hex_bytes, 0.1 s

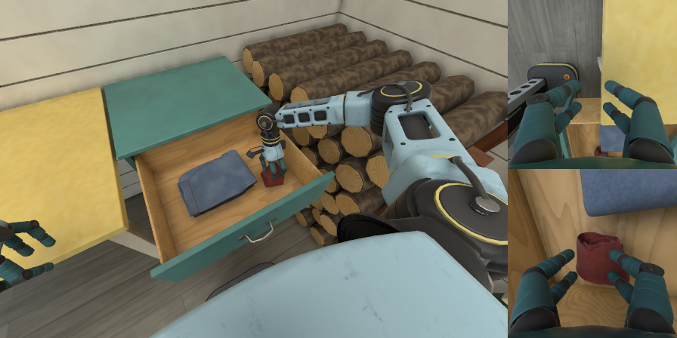R 73 576 388, 11 96 -24, -40 27 88, 46, tips 19 -32 131, 19 31 131, -19 31 131, -19 -31 131. L -416 382 57, 0 100 0, -47 0 88, 32, tips 18 25 131, 19 -24 131, -19 -24 131, -19 24 131. Base. Head -28 55. Camera 1242, 0 82 57, 100 0 0

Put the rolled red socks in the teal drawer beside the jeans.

8008087DB7908047FE941800800800800800800800800800800800800800800800800800800B4D800800800800800800800800800800800800800800800800800
